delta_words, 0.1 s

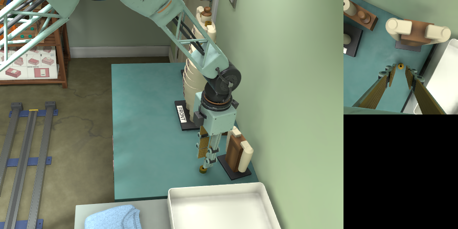R 175 938 852, 0 100 0, 39 0 -92, 36. Base. Camera 1010, 4 66 75, 100 -7 0

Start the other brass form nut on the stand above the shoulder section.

R down 16 B500500500
